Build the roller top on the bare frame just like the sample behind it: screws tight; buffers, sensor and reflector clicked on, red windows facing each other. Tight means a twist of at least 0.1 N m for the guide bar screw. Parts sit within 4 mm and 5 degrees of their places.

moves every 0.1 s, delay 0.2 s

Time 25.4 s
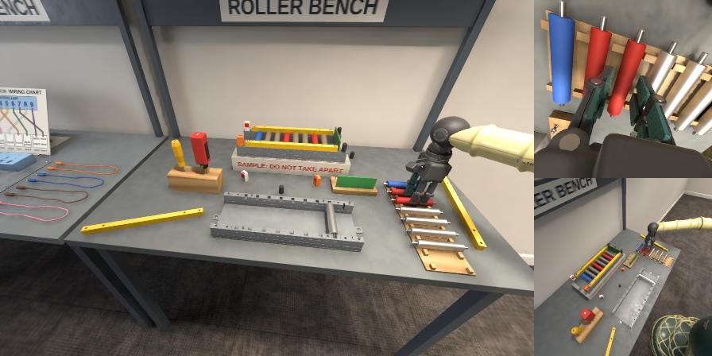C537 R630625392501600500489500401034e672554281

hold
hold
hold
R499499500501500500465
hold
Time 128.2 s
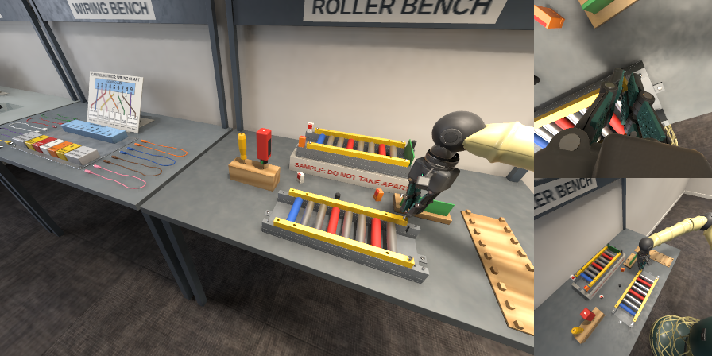C537 R606609363500600502541502409010e678548266

R499505500
R499505500
R499505500
R499505500
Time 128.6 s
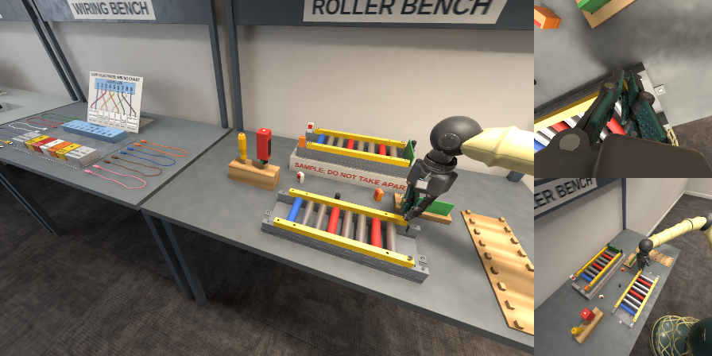C537 R606612363500600502541502409010e678548266

R499505500
hold
R499499501
hold
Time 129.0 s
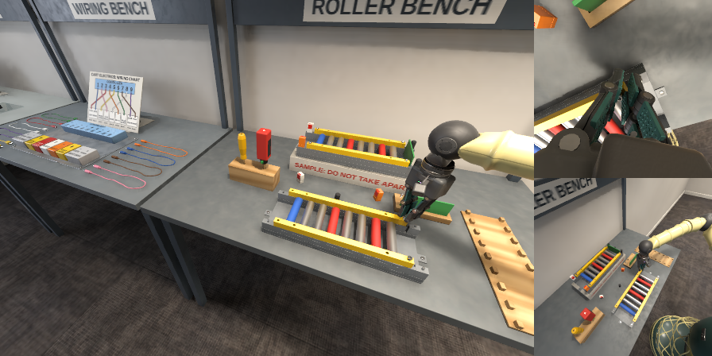C537 R606614363500600502541502409010e678549266

hold
hold
hold
hold
R499500500
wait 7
R499500500500500500512
hold
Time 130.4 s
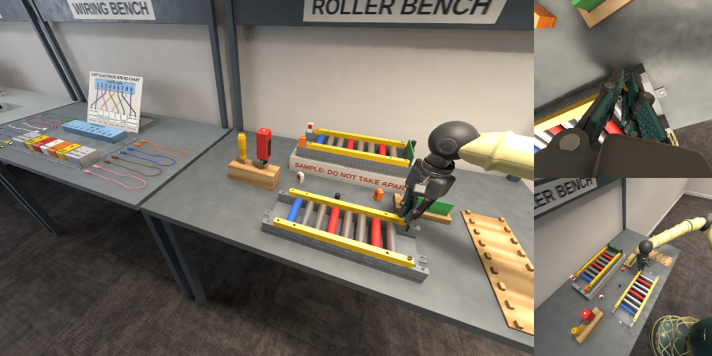C537 R606614363500600502541502409010e678549266

hold
R500500500
R500499500
R502492502
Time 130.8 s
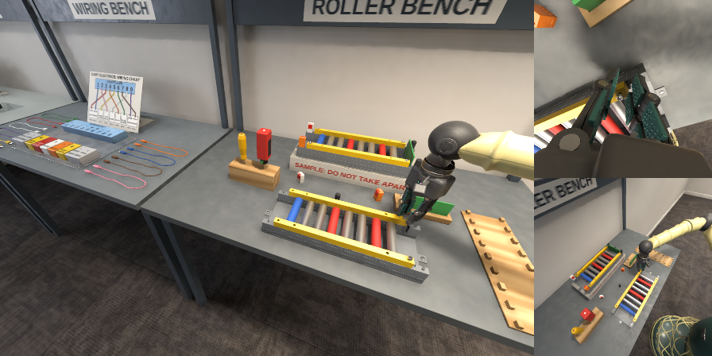C537 R606614363500600501541501409022e678549266

R504483506
R513481516500504499500
R525486527500509499500
R534493535500512500500
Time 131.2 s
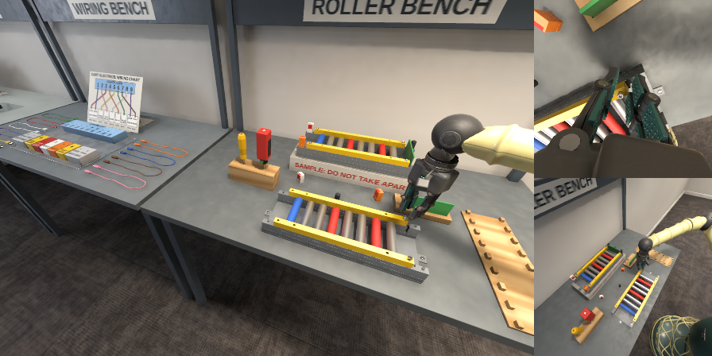C537 R608610365500600502540502409022e677548266

R538497539500515500500
R538502540499517500500
R537506540499517499500e492504521
R532514535500514499500
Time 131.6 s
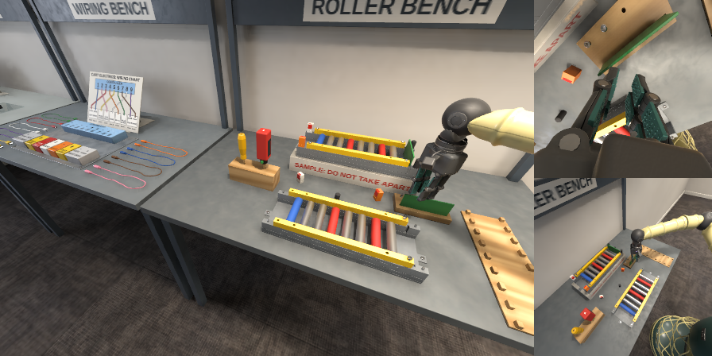C537 R622607380500600501522501402022e675546271

R526522526501510499500
R515524515501506499500
R505521506
R500513501
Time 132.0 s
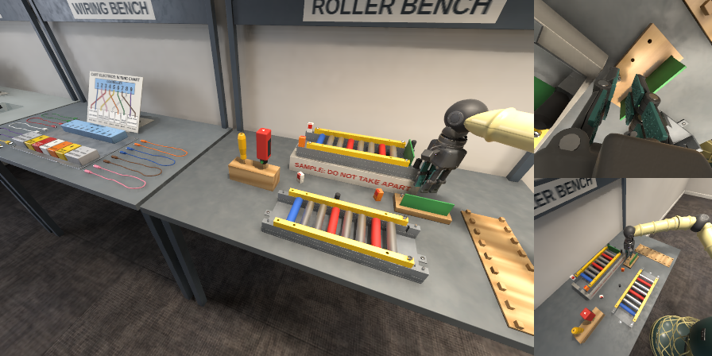C537 R635613393500600499504499400022e672548279

hold
hold
hold
R499506500
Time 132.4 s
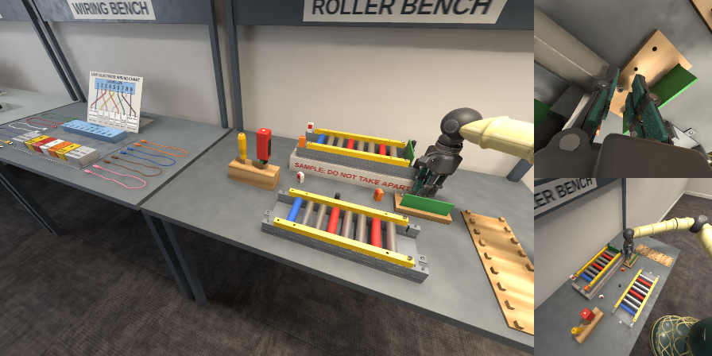C537 R636618394500600500503500400022e672550280

R499512500
R499514499
R500511500
R500506500
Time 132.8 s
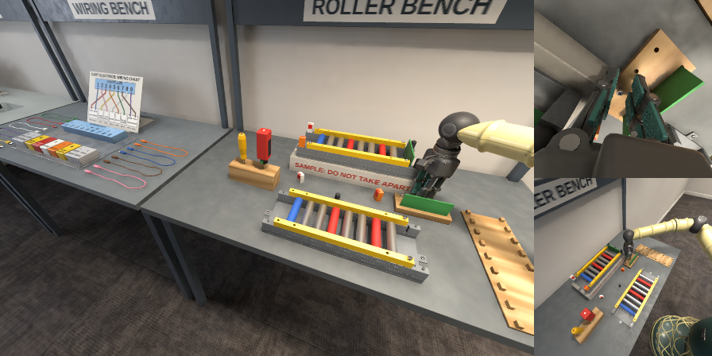C537 R636622394500600500503500400022e672551280

hold
hold
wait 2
R499499500500500500486
hold
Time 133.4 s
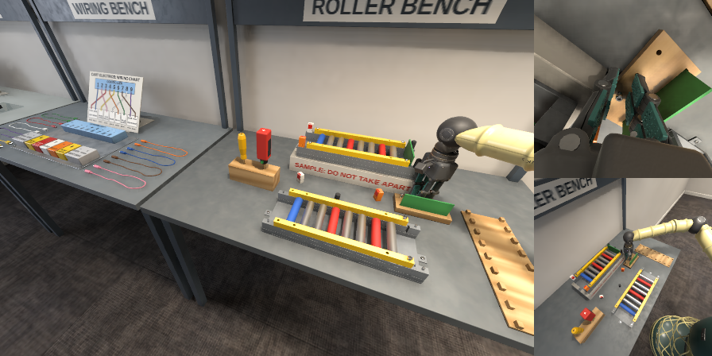C537 R636624394500600500503500400022e672552280

hold
hold
R499498500
R499488500
R498475499
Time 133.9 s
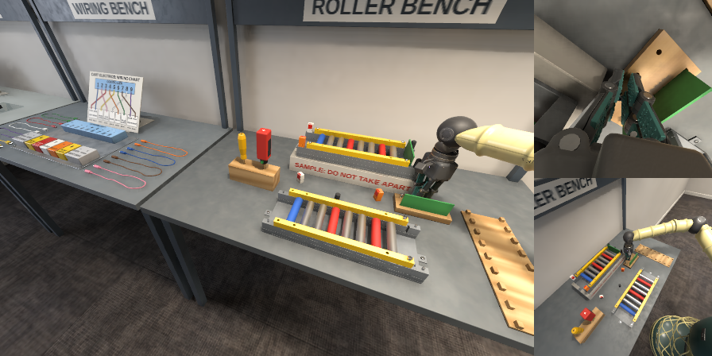C537 R636624394500600500503500400010e672552280

R490462497500499500500
R478456495500498500500
R463461492500495500500
R450471488500492500500e493487506
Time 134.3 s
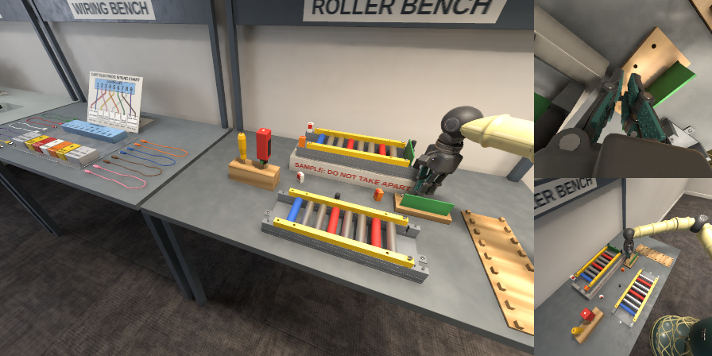C537 R634614394500600500503500400010e672549280

R443482486499490500500e492490509
R440490485499489500500e491492512
R439495485500489500500e489491514
R439498484500489500500e488491516
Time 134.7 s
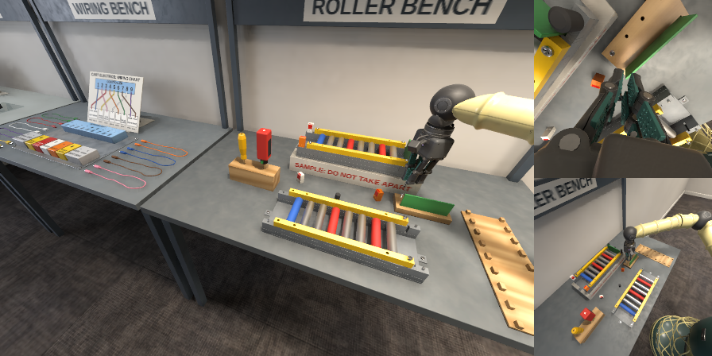C537 R615601389500600500514500401010e669542281

R439500484499489501500
R439500485499489501500
R439501485499489501500
R439500484500489501500
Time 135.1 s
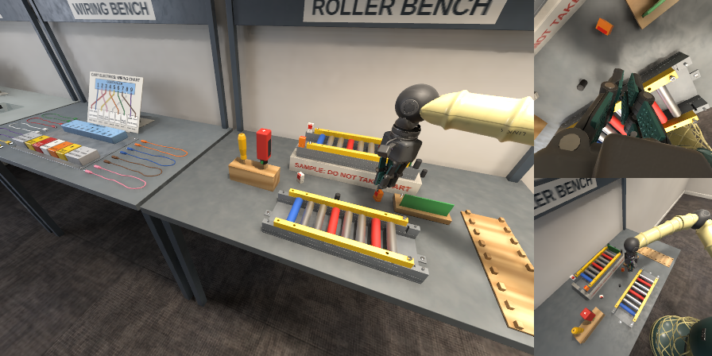C537 R589600382501600500530500405010e664538288

R439500484500489501500
R439500485500489501500e475493527
R439501485499489501500e472494529
R438501485499490501500e469493530
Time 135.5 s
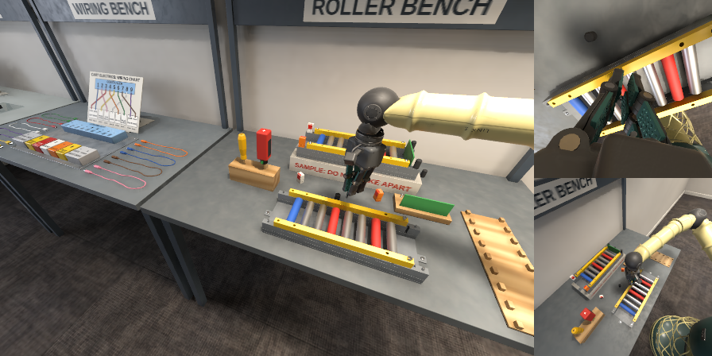C537 R563600375501600501545500411010e655534298

R438501485500490501500e466493530
R439502485500490501500e465494529
R445504486500492500500e465495527
R452506488500495500500
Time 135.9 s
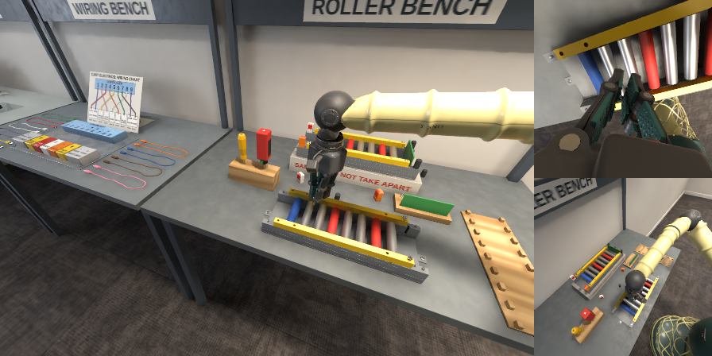C537 R537601368501600500558500419010e641530310

R465510491500498501500
R480512495
R493508498
R498503500
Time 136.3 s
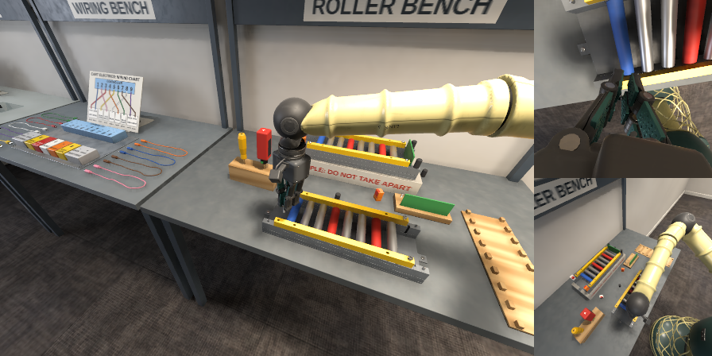C537 R517603363501600500565499424010e628528320

hold
hold
hold
R500502500
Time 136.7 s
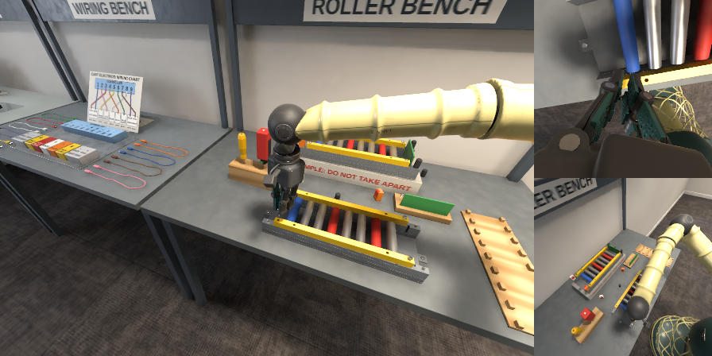C537 R515605362500600500565500424010e626529322

R499504499
R499506499
R499506499
R499505500
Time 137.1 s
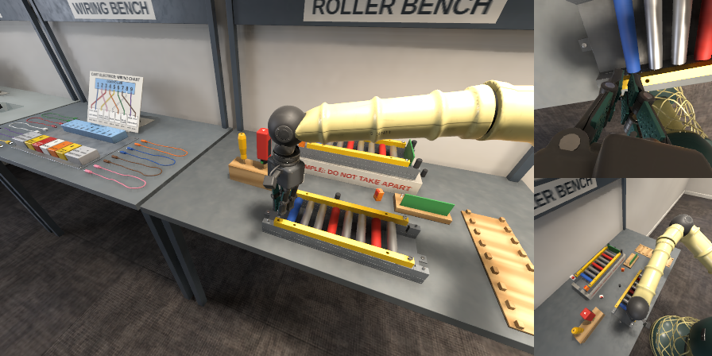C537 R514606362500600500564500424010e626529322

R500505500
R500505500
R500506499
R499506499
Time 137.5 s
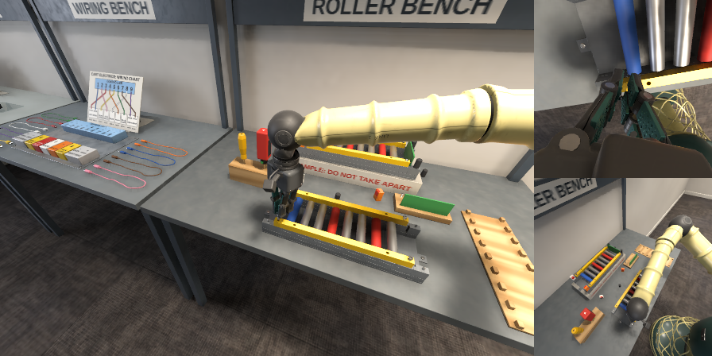C537 R514609362500600500565500424010e626530323

R499506500
R500505500
R500505500
R500506500
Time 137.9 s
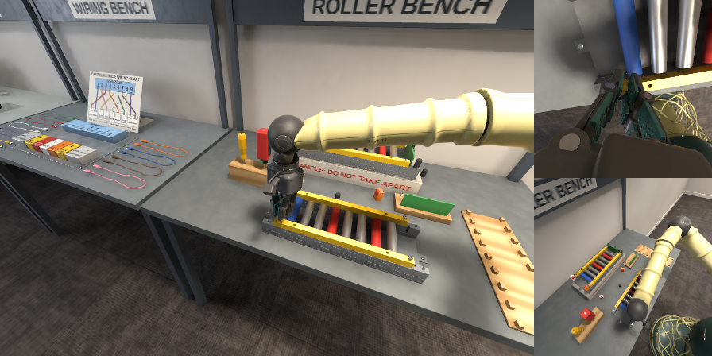C537 R514611362500600500565500424010e626531323

R499506500
R499506500
hold
R500500500
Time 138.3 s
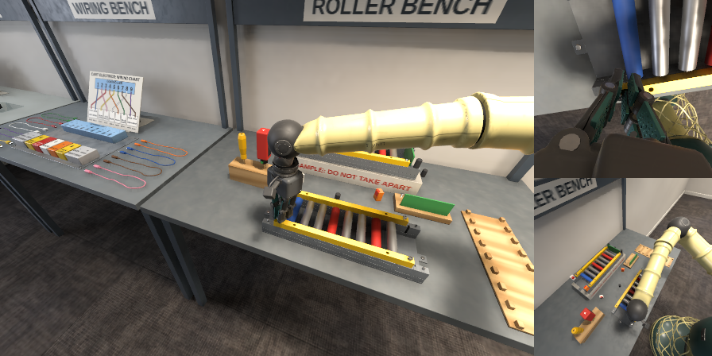C537 R514614362500600500565500424010e625532324

hold
hold
R499500500
hold
hold
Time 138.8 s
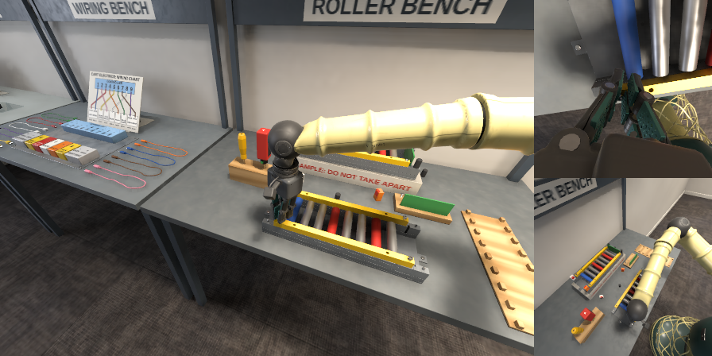C537 R514614362500600500565500424010e626533324

R499500500500500500512
hold
hold
hold
R501498500
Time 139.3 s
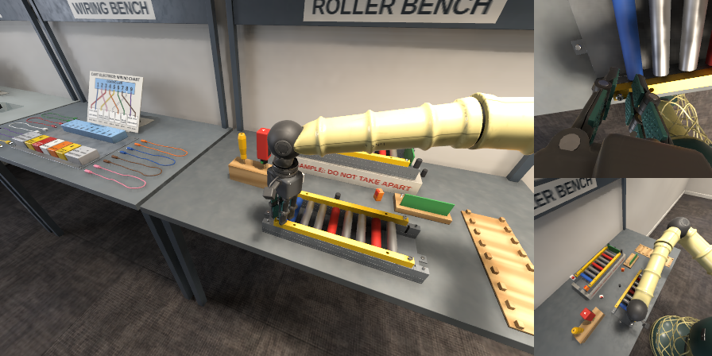C537 R514614362500600500565500424022e625533324

R505489502
R512481504500502500500
R525482509500511500500
R536488513500520500500
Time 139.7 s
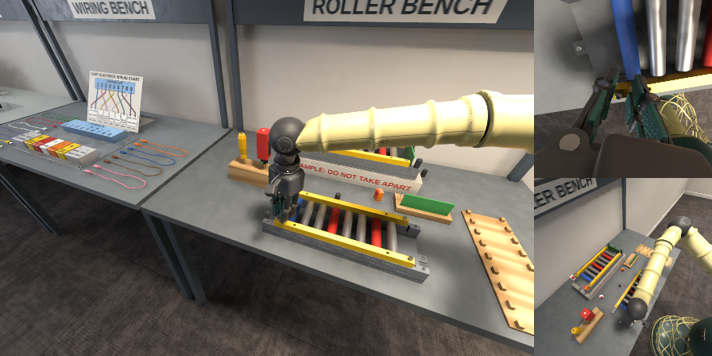C537 R516611363500600500564500423022e626532323

R536493512500526500500
R529496510500529500500
R524497509500530499500
R522498508500530499500
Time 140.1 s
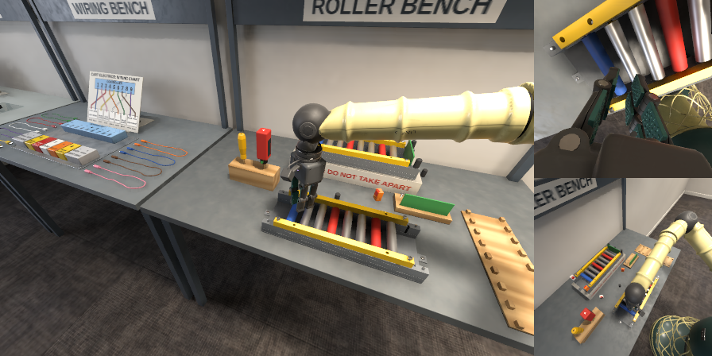C537 R529606367499600500538500407022e634529315

R522499507500530499500
R522499507500530499500e510496489
R522499508500530500500
R523500508500530500500
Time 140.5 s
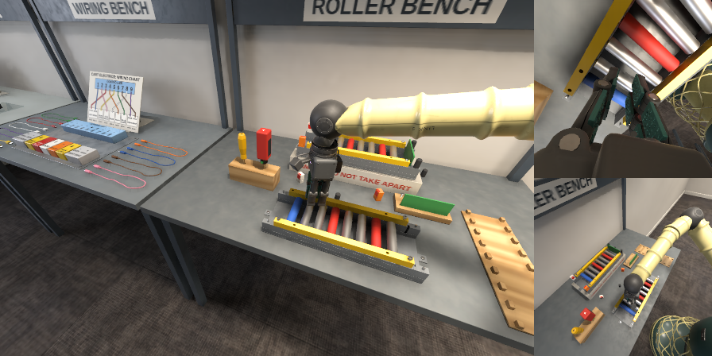C537 R539606371500600500493500400022e639526310

R523500508500530499500
R522499508500530499500
R521500508500530499500
R522500508500530499500
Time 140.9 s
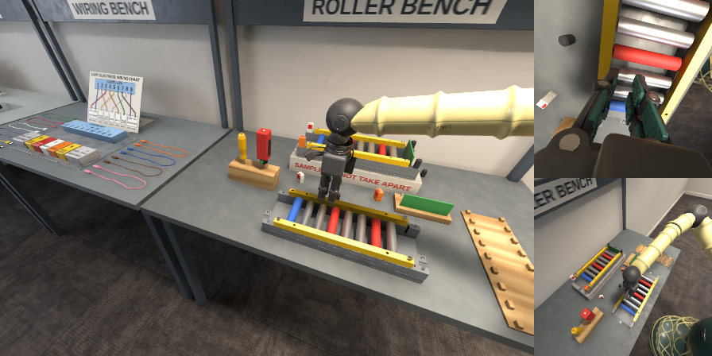C537 R549606375500600500450500413022e643524305

R522499508501530499500
R523500507501530500500
R523500507500529500500
R522500508500529499500
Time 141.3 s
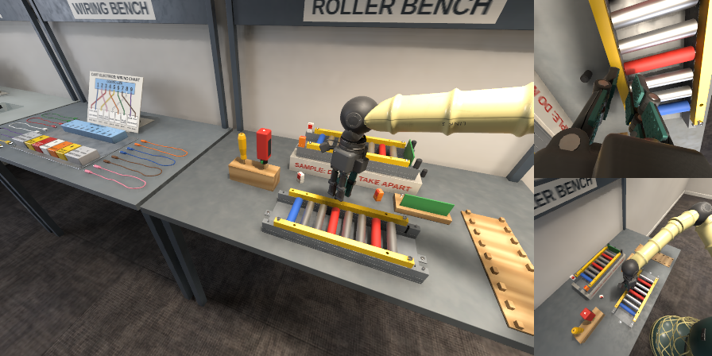C537 R559606378500600500417500444022e646521300

R521500508500530499500e503497493
R521499508500530499500
R523500507500530500500
R523499508500530500500
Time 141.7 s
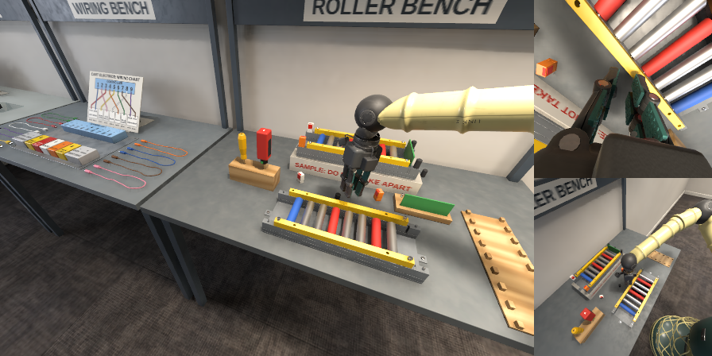C537 R569606381500600500401500485022e648520296

R522500507500530499500
R521500508500530499500
R522500508500530499500
R523500508500530499500
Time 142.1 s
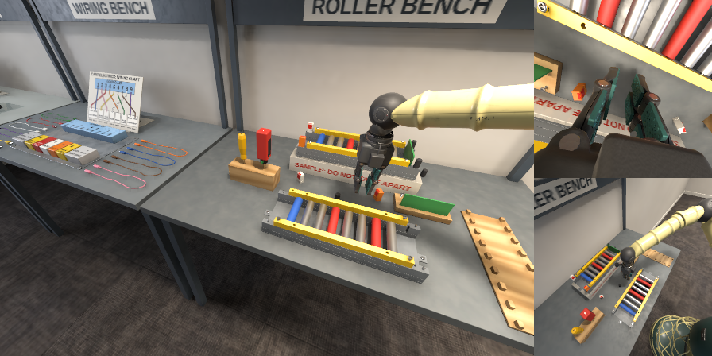C537 R579606385499600500405500530022e649518293

R522500508500530499500
R522499508500530499500
R522500507500529499500e502498496
R522500507500529499500
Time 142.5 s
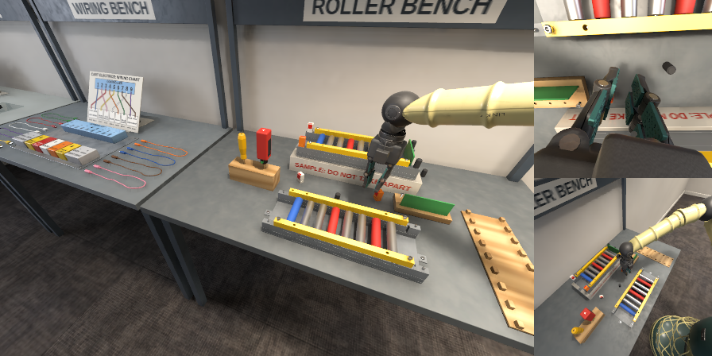C537 R588606388500600500428500569022e649515291

R522502507500530500500
R522501508500530500500
R522502508500530499500
R522502508500530499500
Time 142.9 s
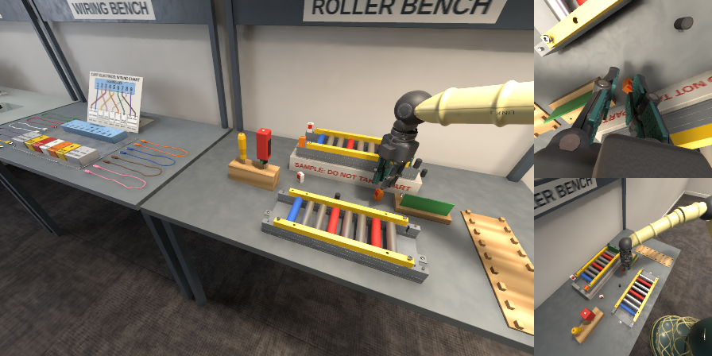C537 R598606392499600500465500594022e649514289

R523504508500530499500
R526506509500529499500
R530513510500526499500
R531519511500522499500
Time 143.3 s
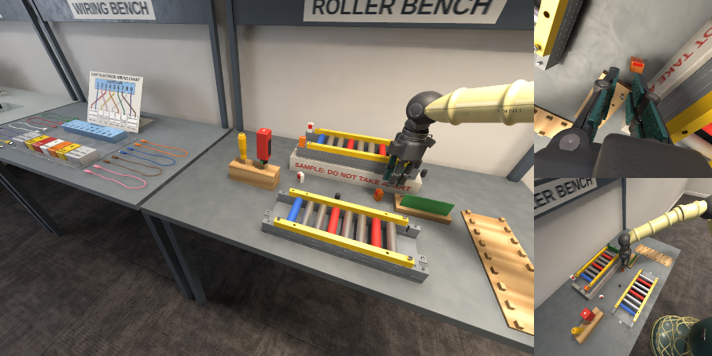C537 R608608395499600500510500600022e649512289

R522524507500513499500
R509522503
R501513500501501500500
R499503500501500500500
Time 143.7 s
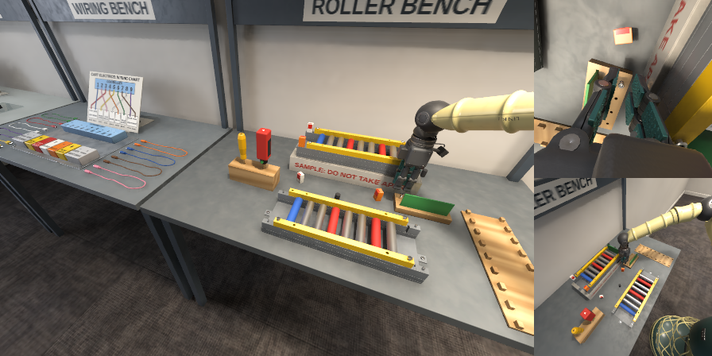C537 R619616399500600499535501593022e648515291

hold
hold
R497506500503500499500
R496513500506500497500
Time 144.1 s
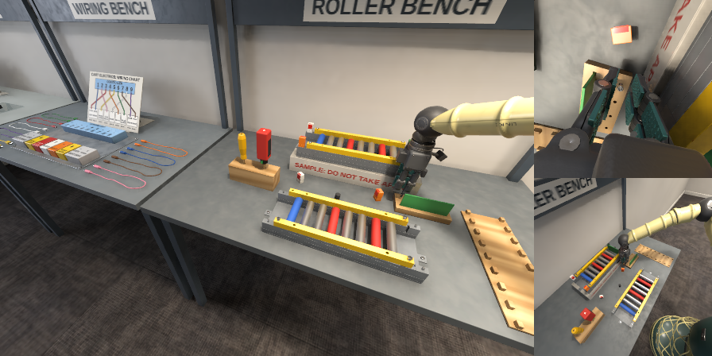C537 R619619399500600500536500593022e649517292

R497516499505499497500
R498515499
R499510500501500500500
hold
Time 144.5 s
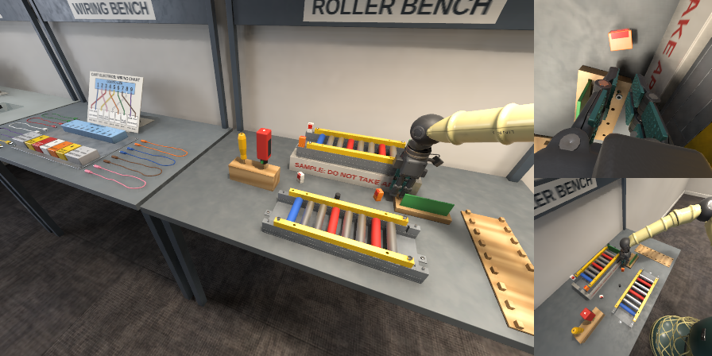C537 R618624399503600506535493594022e649516292

hold
hold
R500501500500500500486
hold
hold
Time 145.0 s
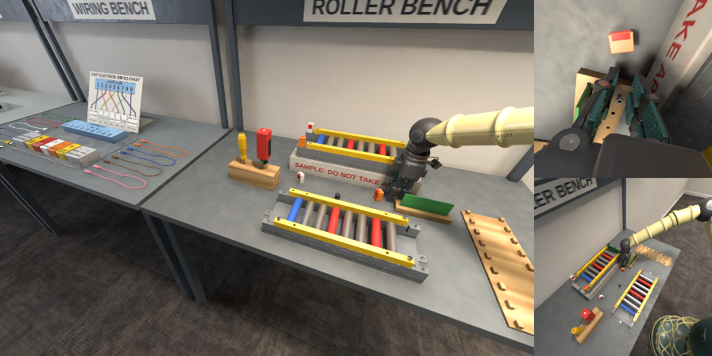C537 R618625399503600506535493593022e649517292

hold
R500494501
R499481501
R495468500500495500500
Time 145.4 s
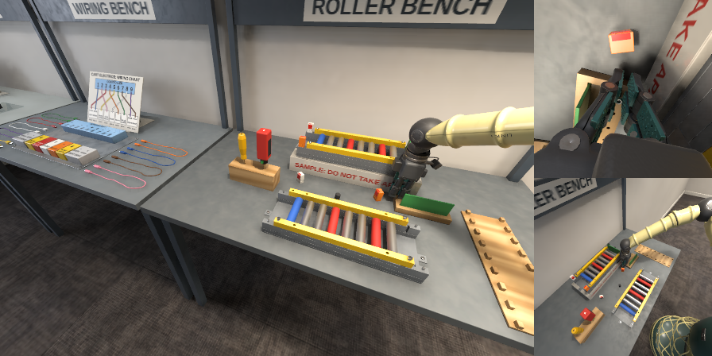C537 R618625399503600506535493593010e649517292

R488460499500487500500
R483463500500480500500
R480473500499475500500
R480484500499472500500
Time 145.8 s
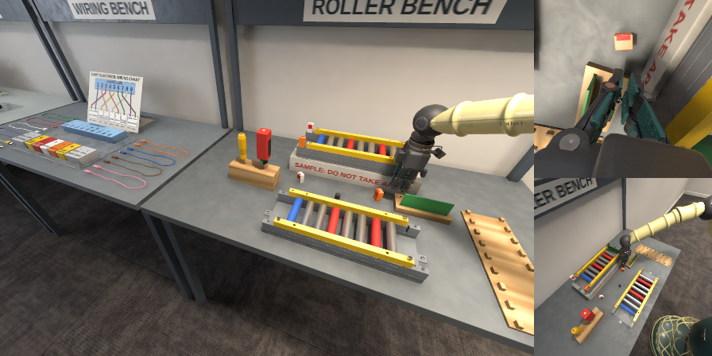C537 R616614399502600507527493596010e649513289

R481489500499471501500
R481491499499470501500
R480493499500470500500
R480494499500471500500
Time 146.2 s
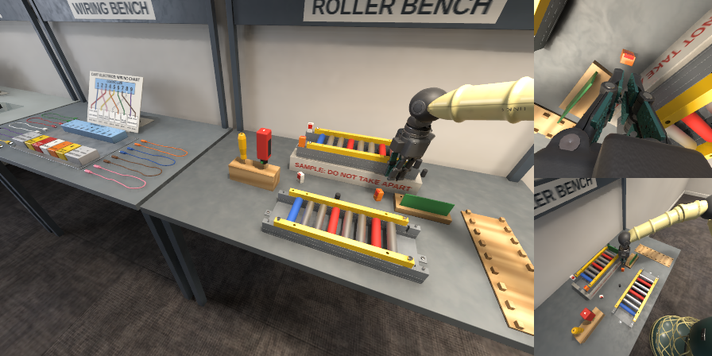C537 R608605399500600506487494599010e649513288

R479494499499471500500
R479496499499471500500
R479497499499471501500
R479497499499471501500
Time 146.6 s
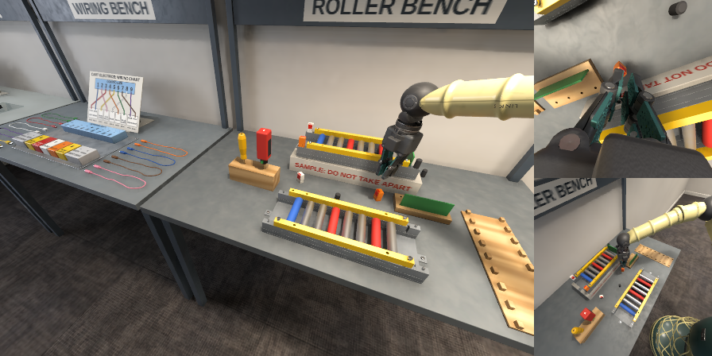C537 R599602398498600505445495584010e650515290

R479498499500471500500
R478499499500471500500
R479499499500471500500
R480499500500471500500
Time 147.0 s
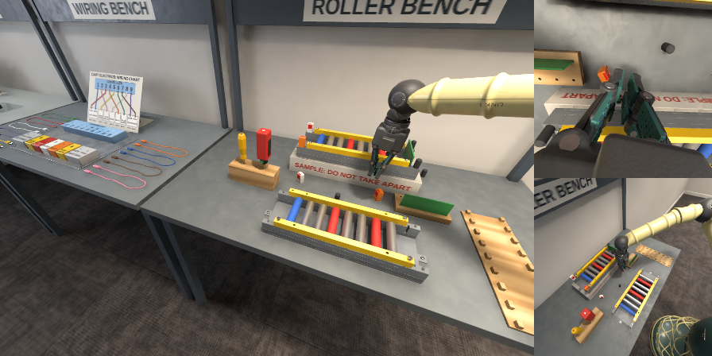C537 R590601398496600503415495553010e649518294

R479500500500471500500
R479500499500471500500e497509511
R479499499500471500500e496509511
R479500499500471500500
